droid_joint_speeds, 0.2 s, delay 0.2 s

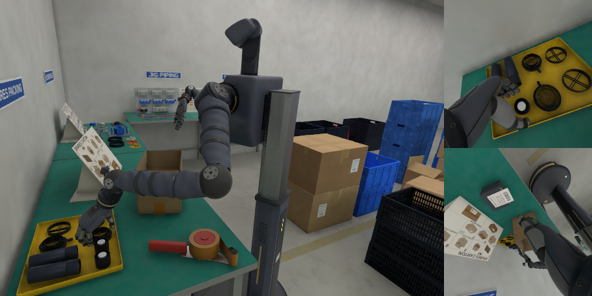R joints 54 21 -18 70 84 -104 145, 621 -112 359, 20 97 -10, -41 -1 -91, 30, tips 56 104 74, 27 144 97, 4 153 102, -18 145 98, -40 121 88. L joints -47 39 39 107 43 -58 59, 276 569 83, 15 -32 -93, -41 -88 24, 62, tips 15 -8 125, 21 -85 126, 4 -86 125, -13 -86 122, -26 -82 111. Torso joints 816. Base. Camera -443 957 625, 51 -81 -30, -84 -55 5

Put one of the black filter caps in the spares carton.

[0.00, 0.00, 0.00, 0.01, 0.00, 0.00, 0.00, 0.70, 0.000, 0.000, 0.000, 0.000, 0.000, 0.000, 0.000, 0.000, 0.000, 0.000, 0.000, 0.000, 0.000, 0.000, 0.000, 0.14, -0.07, -0.20, -0.24, -0.10, 0.20, -0.07, 0.36, 0.000, 0.000, 0.000, 0.000, 0.000, 0.000, 0.000, 0.000, 0.000, 0.000, 0.000, 0.000, 0.000, 0.000, 0.000, 0.000, 0.000, 0.000, 0.00]
